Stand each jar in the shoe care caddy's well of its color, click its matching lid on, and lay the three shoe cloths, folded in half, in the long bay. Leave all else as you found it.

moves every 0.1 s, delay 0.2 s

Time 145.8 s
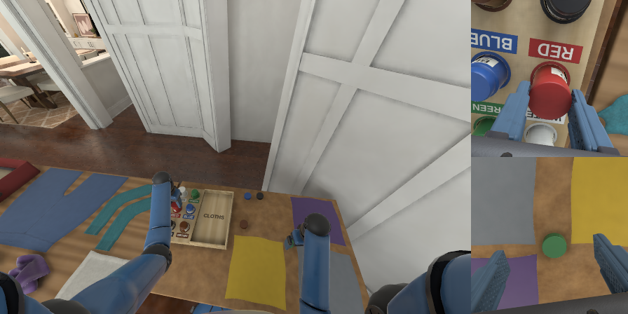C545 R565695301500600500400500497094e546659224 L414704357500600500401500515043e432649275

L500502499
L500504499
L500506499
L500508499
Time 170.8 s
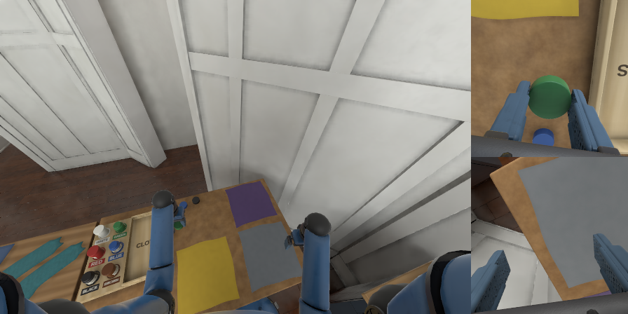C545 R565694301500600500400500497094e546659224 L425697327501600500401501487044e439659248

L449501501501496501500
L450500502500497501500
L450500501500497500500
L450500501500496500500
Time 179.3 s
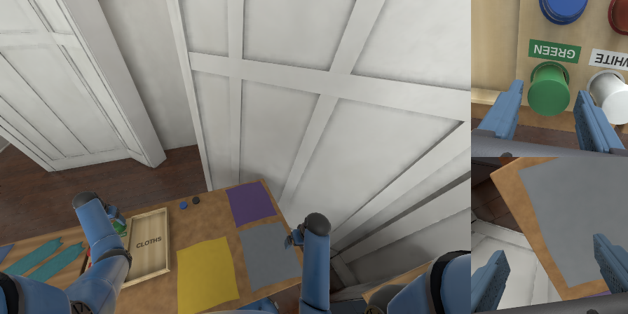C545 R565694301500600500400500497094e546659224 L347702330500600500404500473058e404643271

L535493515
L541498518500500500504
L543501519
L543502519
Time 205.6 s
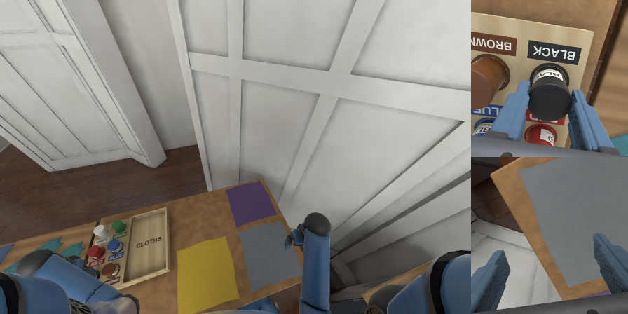C545 R565694301500600500400500497094e546659224 L343704278500600500404500473044e417656244

hold
hold
hold
hold
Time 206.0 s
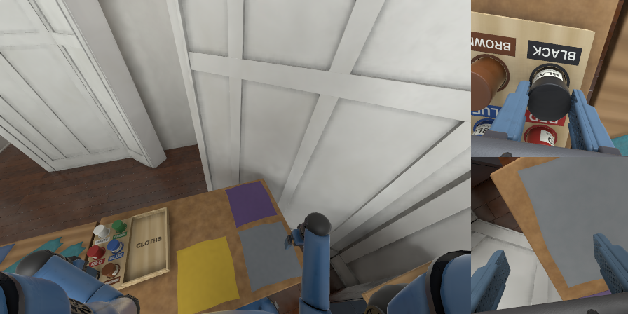C545 R565694301500600500400500497094e546659224 L343705278500600501404500473052e417656244

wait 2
R499501502500498500460 L501496498
R499502505500496500460 L501490499
R498502507500495500460 L505485502
R497502509500494500500 L510484505
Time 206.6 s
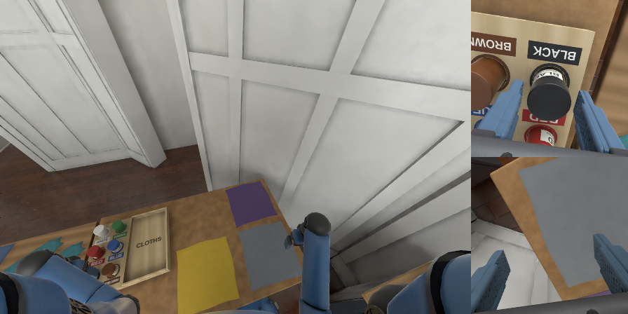C545 R565694301500600500400500497094e546659225 L343704277500600501404500473058e417656244

R496503511500491500460 L519488509
R496503514501490500500 L526494514
R496503516501489500500 L533498517500503500500
R495503518500487500500 L538500520500508500500
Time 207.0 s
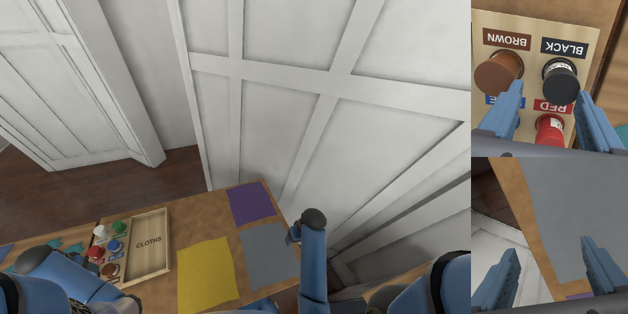C545 R564695305500600500401500488069e548660229 L347698279500600501404500473058e419657244

R494504520500485500500 L541501522500512500500
R493504522500485500500 L544501524500514500500
R493504523500484501500 L545501525500515499500
R493503523500484501500 L545501525500515499492
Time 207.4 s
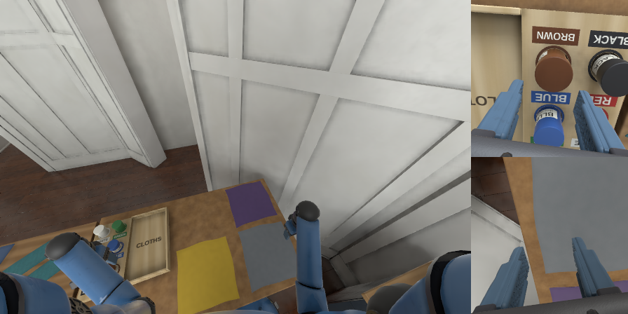C545 R561696315500600500406500467050e549660236 L364697289499600500401499483058e429659243

R493503522500484500500 L545502524501515499500
R493504522501484500500 L546502525501516499500
R493504522501485500500 L546503525500516500500
R493503523500485500500 L545504525500515500500
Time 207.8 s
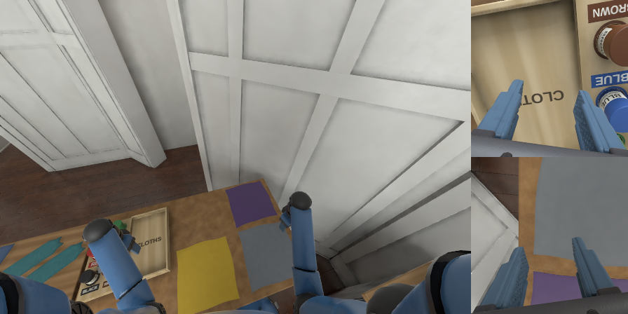C545 R558697325500600499417500445050e550660246 L384697300499600500400499506057e436660240

R493503523500484500500 L545505525501515499500
R493504523501484500500 L545505526501516499500
R493504522501484500500 L545505526501516499500
R493503522500484500500 L545505526500515499500
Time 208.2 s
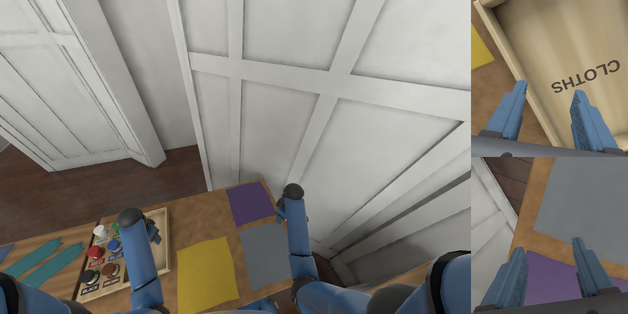C545 R555699336500600499432500427050e550658256 L404698311499600500404499529050e439660239

R493503522500485500500 L545505526500515499500
R493504522501485500500 L545504527501515499500
R493504523501484500500 L545505526501516499500
R493503523500484500500 L545504526500516500500
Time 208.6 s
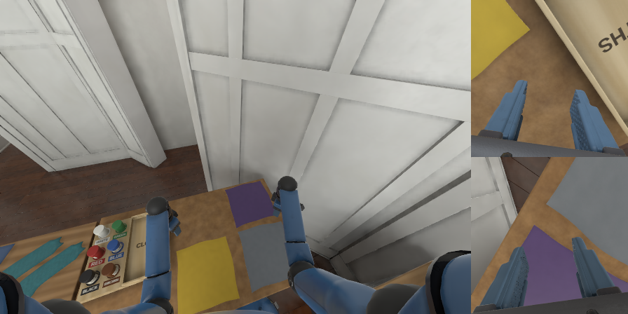C545 R552700345500600500450500414050e550655265 L422700321499600500413500548050e440659244

R493503522500484500500 L545504526500515500500
R493503522501484501500 L545504527501515499500
R493503522501485501500 L545504527501515499500
R493503522500485500500 L545504526500516499500
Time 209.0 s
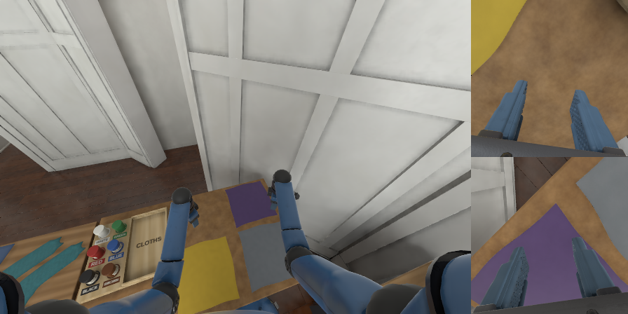C545 R549702357500600500475500403050e549652275 L444702334499600500428499570050e442658253

R493503522500484500500 L546504526500516499500
R493504522501484500500 L545504525500515500500
R493507521501484500500 L545504525501515500500
R494510518500485500500 L544503525501515499500
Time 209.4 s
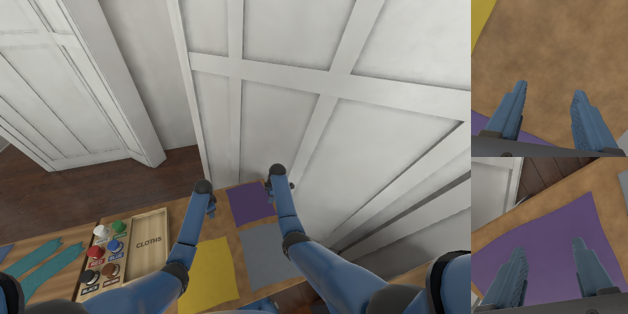C545 R546703368500600499499499400050e548646285 L464704346500600500447500585050e448654265

R496513512500486500500 L541503523500512499500
R497515507501487500500 L537505521500509500500
R498516503501492500500 L531510516501505500500
R499515499 L523515511
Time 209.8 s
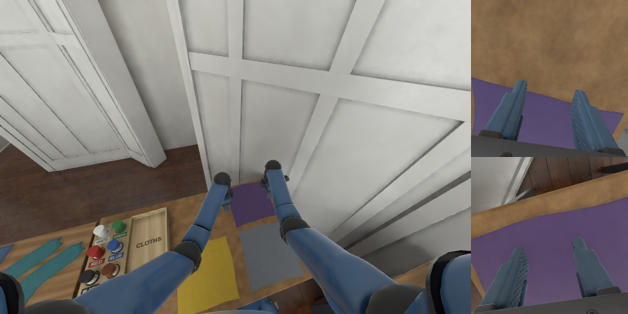C545 R543708376500600499522499403050e547639294 L484705357499600500466500594050e457646279

R500512497 L513519505
R500510496500500500500 L505520501
R500508496 L501518499
R500505497 L499513497
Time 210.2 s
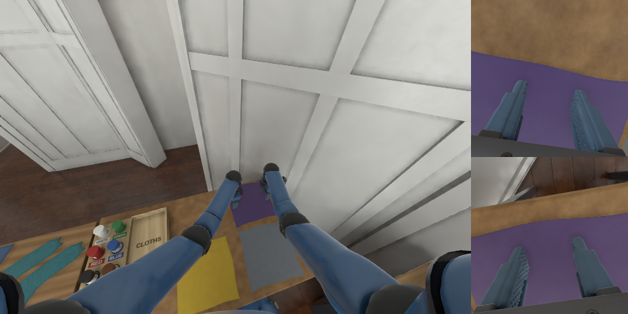C545 R543715378500600500529500404050e546637297 L495712363499600500470500596050e464639287

R500502497 L499506497
hold
hold
hold
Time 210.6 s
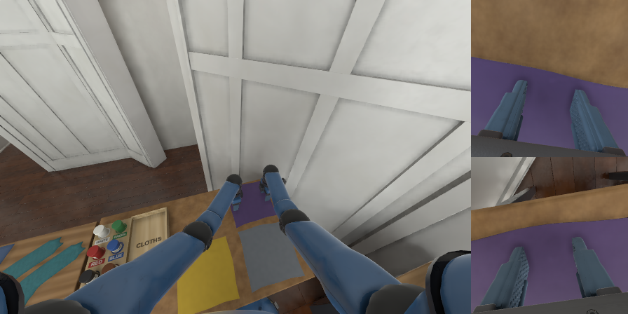C545 R543718378500600499529499404050e546635299 L495718363499600500470500596050e465637289

hold
hold
R501498496
hold
R501498496
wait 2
L499499497
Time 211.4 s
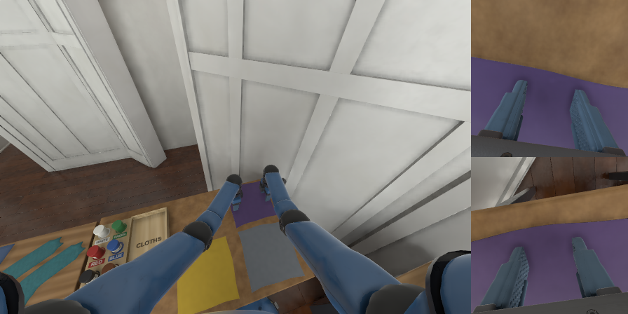C545 R543718378500600499529499404050e546636298 L495718364499600500470500596050e465637289

R500499497 L498500498
R500501497 L498502498
R500501497 L499502498
R500501496 L499502497
R500501495 L499502497
R500502495 L499502496
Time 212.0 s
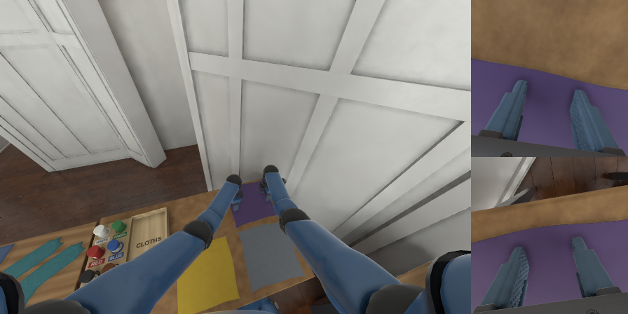C545 R543719378500600499529499404050e546635299 L495719364499600500470500596050e465636290

R500501495 L499501496
R500500495 L499501496
R500501495 L499502496
R500502495
